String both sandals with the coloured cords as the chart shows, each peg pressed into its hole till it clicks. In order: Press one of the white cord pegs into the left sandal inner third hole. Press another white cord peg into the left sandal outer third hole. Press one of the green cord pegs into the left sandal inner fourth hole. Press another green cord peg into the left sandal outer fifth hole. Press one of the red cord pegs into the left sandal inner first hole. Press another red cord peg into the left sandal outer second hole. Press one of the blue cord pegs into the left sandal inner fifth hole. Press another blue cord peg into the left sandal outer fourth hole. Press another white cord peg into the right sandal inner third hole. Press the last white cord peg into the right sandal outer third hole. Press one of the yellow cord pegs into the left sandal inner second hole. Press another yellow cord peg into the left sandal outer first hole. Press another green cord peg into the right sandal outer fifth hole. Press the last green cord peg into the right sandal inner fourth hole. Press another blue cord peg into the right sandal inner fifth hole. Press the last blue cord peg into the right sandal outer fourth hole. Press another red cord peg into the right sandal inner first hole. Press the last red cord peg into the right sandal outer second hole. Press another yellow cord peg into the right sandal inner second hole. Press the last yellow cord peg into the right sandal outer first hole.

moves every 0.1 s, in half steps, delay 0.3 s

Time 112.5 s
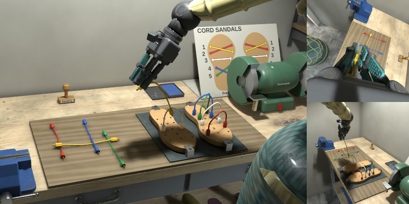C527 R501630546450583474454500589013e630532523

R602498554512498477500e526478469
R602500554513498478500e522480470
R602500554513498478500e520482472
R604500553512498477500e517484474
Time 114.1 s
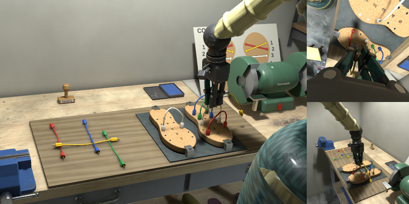C527 R561658577511599506448501586013e614519508

R473548481511500482500
R487534488505498490500
R495520494
hold
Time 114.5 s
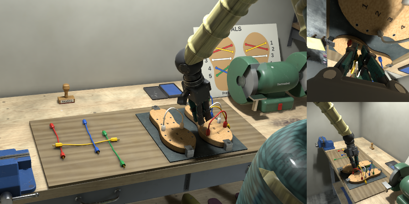C527 R552673571534592520449500586013e577523500

hold
hold
hold
hold
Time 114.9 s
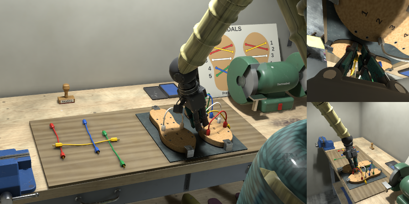C527 R551676570536591521448501585013e568526498

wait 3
R500500500
hold
hold
R498504501
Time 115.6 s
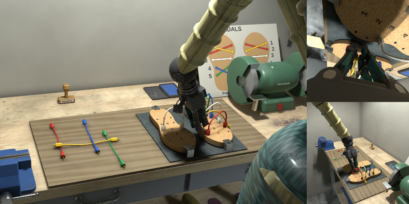C527 R551676570536591521448501585013e568526499

R498510504
R500510503
R500508500
R499506498
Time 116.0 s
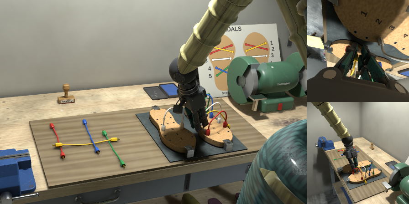C527 R551677570536591521448501585013e568527499

R499508498
R500510500
R500510500
hold
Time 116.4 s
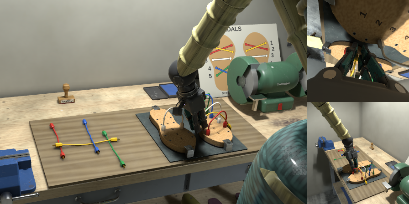C527 R550679570536591521448501585013e567528500

hold
hold
R500510500
R500516500
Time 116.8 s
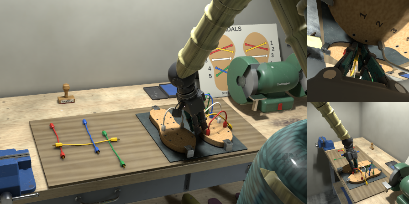C527 R550680570537590522448500585013e565529500

R500518500
R500520500
hold
R500512500
hold
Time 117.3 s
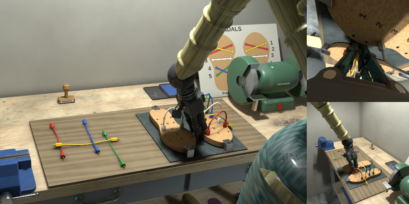C527 R550681570537590522448500586013e563530500

hold
R500506500498500501510e513500509
R500500500498500501506e515496508
Re512496505
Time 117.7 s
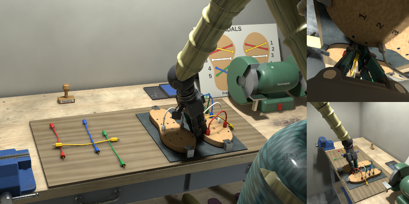C527 R551682571537590522448500586013e563530500

R500496500500500503500
R499488498
R495474497
R491450492498498501500
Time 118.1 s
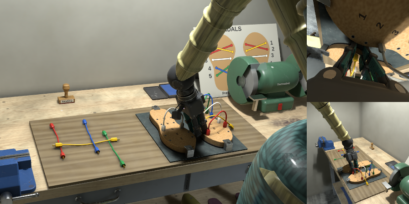C527 R550682571537590522448501585019e564530501

R489424491500498503500
R503410497498496504500e568450475
R522414510497494505505e587452488
R553444531497494505500e590468507
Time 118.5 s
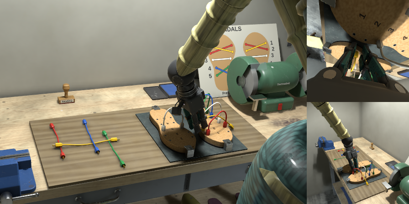C527 R549676570536591522448500585019e568526498

R580474547497494505509e589484523
R592498555497494505500e585496535
R595512555497492505500e581504541
R590532552498492504500e569516546
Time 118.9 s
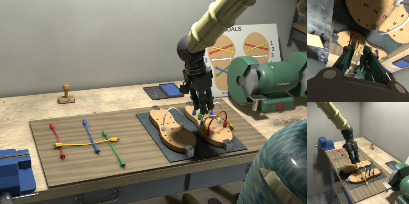C527 R554659572531592522444499583024e584517495

R578544544500494506500
R554546532
R531536518500498500500
R512518505500498500500
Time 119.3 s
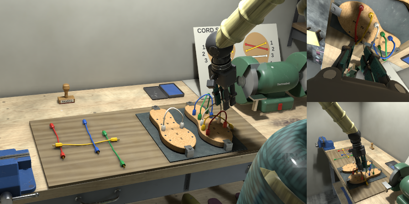C527 R575662584526594521440499580028e602518504

R503504500
hold
hold
hold
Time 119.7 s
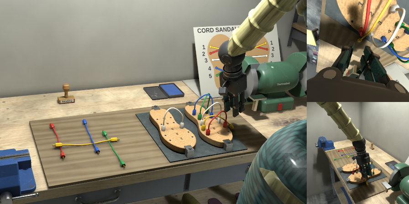C527 R583670589523595521438498579028e607522510

R499500498
R499500498
hold
R499500498
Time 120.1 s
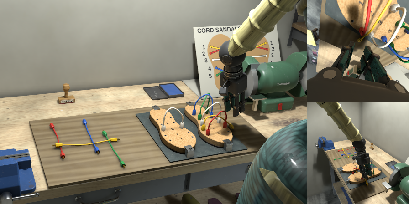C527 R583670589523595521438498579028e607522510

hold
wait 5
R501514502
R505530506500500500495
R508544509e487522527
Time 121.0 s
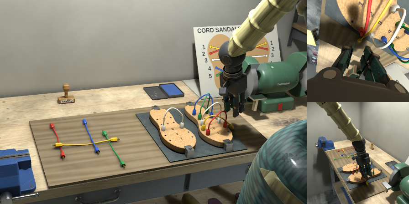C527 R583670589523595521438498579028e606522510

R508548509e484526530
R507544505e481524524
R504534502e483520517
R501522502e488514510
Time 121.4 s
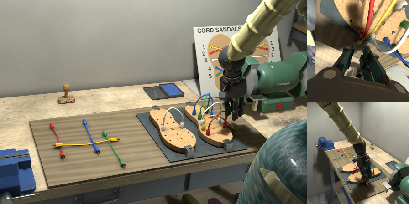C527 R584676590523595521438498579023e604525514

R501514502e491510508
R503508500e495504504
Re498500501
R499498498
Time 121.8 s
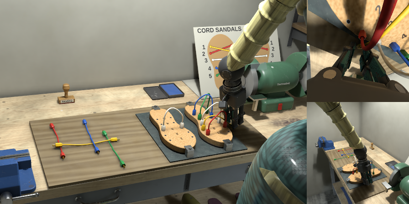C527 R585683591523595521438498579023e601529518

R499498498500500500477
hold
hold
hold
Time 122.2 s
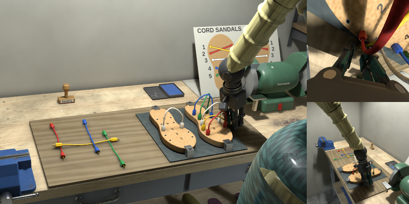C527 R585685591523595521438498579023e600530518

hold
hold
R499492498498500501500
R499482498497502505500
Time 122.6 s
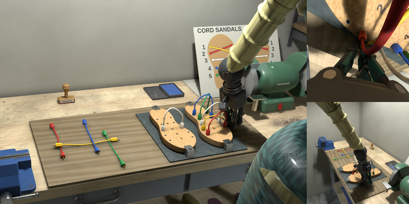C527 R585685591523595521438498579013e600530518

R502468496489508515500
R502460493481512524500e648500515
R502458490476514531500e673514517
R503464485475516535500e673528514
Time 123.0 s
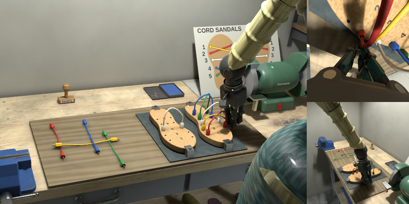C527 R585682591521596519439498580013e604529518

R496474474476516537500e662540510
R492484467477516538500
R493494461479516540500
R492504460479516540500
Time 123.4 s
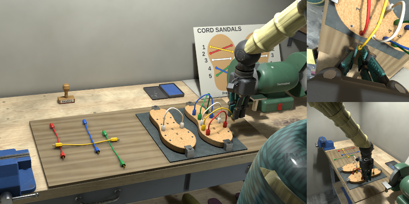C527 R585674588499600501449499586013e637531521

R490512461482514534500
R490516467488510526500
R492516475495506515500
R494512484497502505500
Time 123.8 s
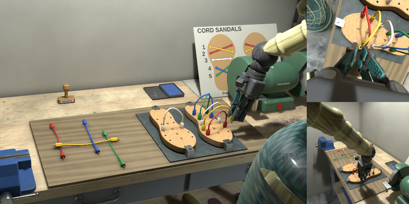C527 R583674580470595488460499592013e666542522

R495506491
Re508510503
hold
hold
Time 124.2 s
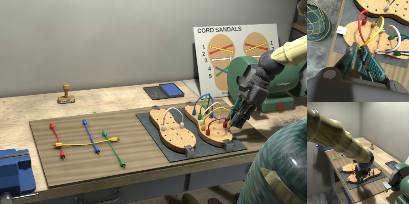C527 R582677576461591485464500593013e677550523

hold
hold
hold
hold
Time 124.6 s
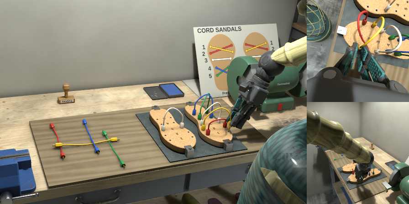C527 R582677576461591485464500593013e678551523

R497506497
R497510497
R497512497
R500510497
R500510497
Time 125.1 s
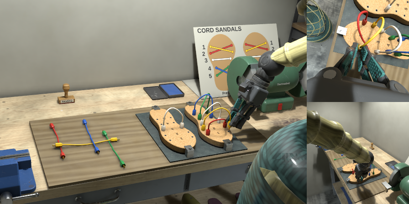C527 R582677575461591485464500593013e678551523

R499512498
R499512498
R499514498
hold
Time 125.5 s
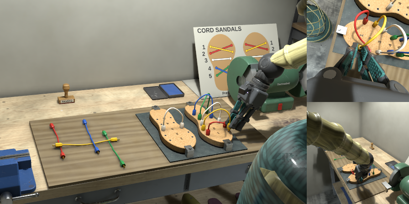C527 R582679575460591485464500593013e678552524

hold
hold
R500514497
R500516497
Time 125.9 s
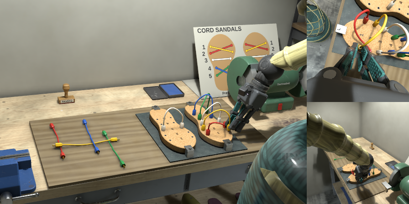C527 R582680575460590485464499593013e678553524

R499516498499500498500
R499514498
hold
hold
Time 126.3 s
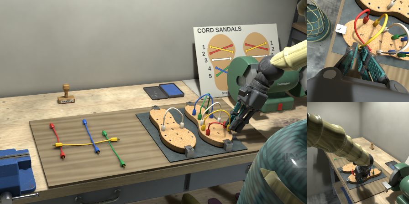C527 R582680575460590485464499593013e678553525

R499516498
R499518498
R499518498
hold
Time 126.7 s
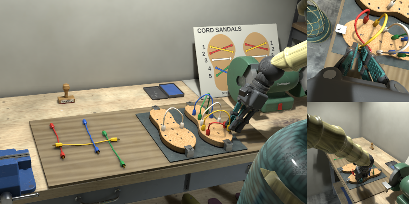C527 R582681575459590485464499593013e679554525

hold
R499514498
R499510498
R499508498
R499504498
hold
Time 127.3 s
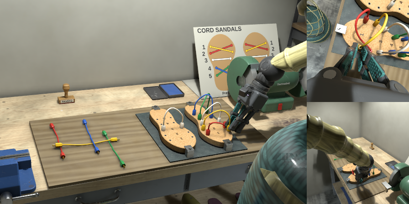C527 R582681575459590485464499593013e679554525

hold
hold
hold
hold
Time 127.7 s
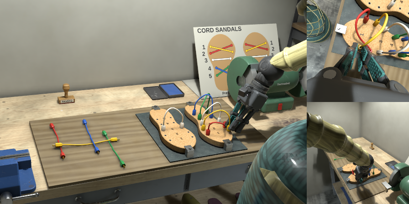C527 R582681575460590485464499593013e678553525

hold
hold
R500504497502500499500
hold
R499504498500500497500
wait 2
R499512498
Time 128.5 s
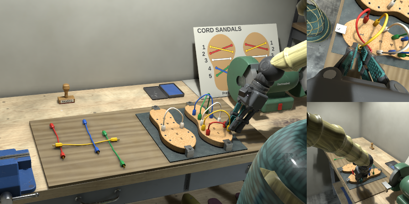C527 R582681575460590486464498593013e678553524

R500518497
R499522498
R499524498
R499518498
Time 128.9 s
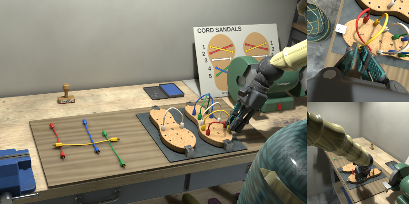C527 R582681575460591486464499593013e677553525

hold
hold
R499510498502500496510
R499504498502500496506
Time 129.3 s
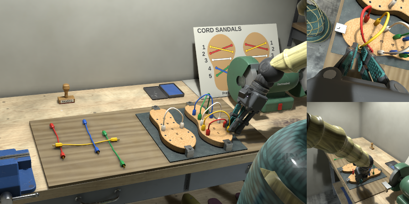C527 R582682575459590485464499593013e678554525

R499500498
hold
R503486500
R504472502e511494488
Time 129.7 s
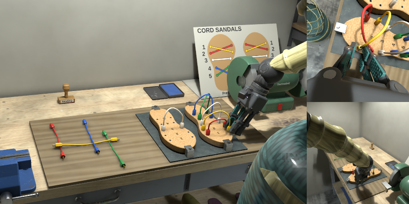C527 R582683575460591486464499593023e677553525

R510444505498498501500
R512420505498494501500
R503404497497484505500e536492469
R485404489495474510505e539512484
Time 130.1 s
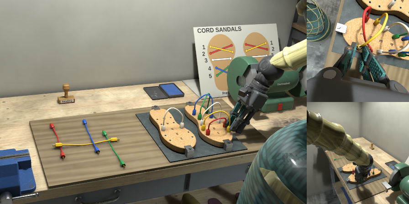C527 R582680575461591486464499593019e677551524

R453430477491464513500e519528513
R425460465489460515506e487538540
R403486455488458513500e462542557
R396498450486458515504
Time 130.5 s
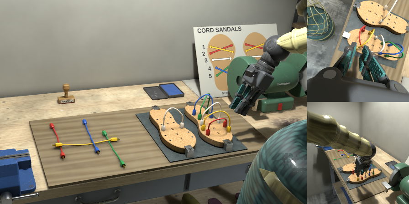C527 R583660575459589480454499589023e685550517

R397504449485458513500
R399506450485460513505
R395508448484460512500e405530561
R393508447484458512500e392532559
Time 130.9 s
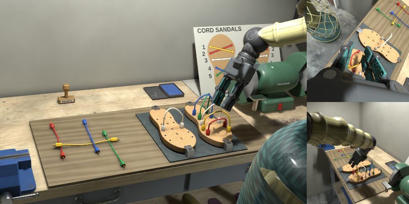C527 R564655566460582459429500570034e677557528

R393510447482458510503e380528551
R393508447481460509500e370530546
R392508445481460506500e364532538
R393508447481460506500e360534531
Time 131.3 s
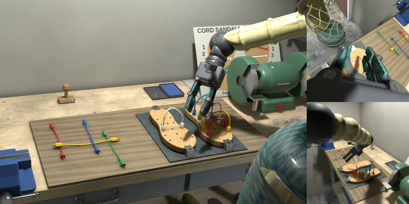C527 R542656556470573439411500545039e655562541

R396510447480462504500e355538522
R396514447481462503500e351544515
R400528449482462500500e351558508
R408542452482462500500e350568500
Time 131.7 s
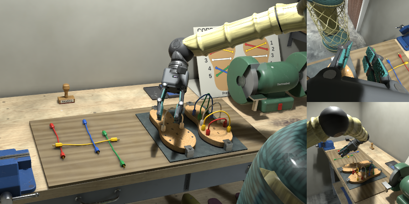C527 R519658545488563423401501515042e626568549

R423564460483462499500e359582495
R441580469485466497500
R465574480489474496500
R481552490493484498500
